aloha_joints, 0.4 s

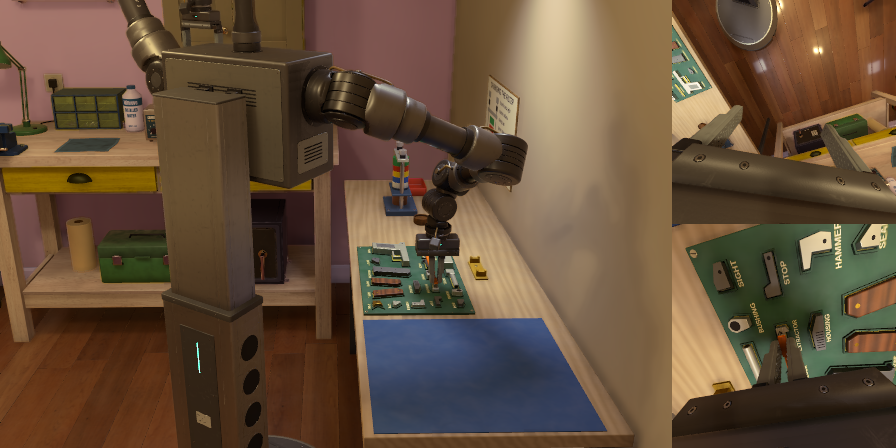R joints 59 47 -96 102 -65 -26 106, 404 -323 33, 0 0 -100, -55 83 0, 10. L joints -4 139 22 117 -74 49 135, 366 429 578, 0 0 -100, 0 100 0, 110. Torso joints 866. Base. Camera -1204 -1049 863, 78 51 -36, 54 -84 0
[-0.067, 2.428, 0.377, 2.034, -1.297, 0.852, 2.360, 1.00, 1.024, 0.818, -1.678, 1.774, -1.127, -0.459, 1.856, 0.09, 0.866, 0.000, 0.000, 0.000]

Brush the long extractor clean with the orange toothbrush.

[-0.074, 2.431, 0.378, 2.028, -1.295, 0.852, 2.359, 1.00, 1.021, 0.804, -1.674, 1.746, -1.124, -0.453, 1.843, 0.00, 0.866, 0.000, 0.000, 0.000]
